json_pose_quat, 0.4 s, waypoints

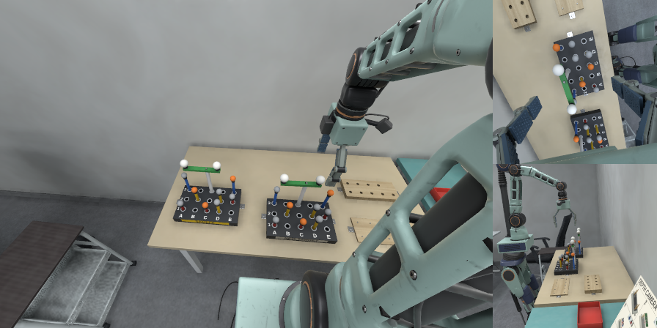R 393 -71 336, 1 -1 -100, -100 2 -1, 126. Base. Camera -1 141 757, 67 5 -74, 7 -100 0
{"arm": {"position": [0.393, -0.071, 0.336], "rotation": [0.001, 0.700, -0.714, 0.006], "gripper": 0.126}, "base": [0.000, 0.000, 0.000]}

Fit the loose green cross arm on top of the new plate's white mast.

{"arm": {"position": [0.374, -0.079, 0.349], "rotation": [0.003, 0.700, -0.714, 0.004], "gripper": 0.138}}
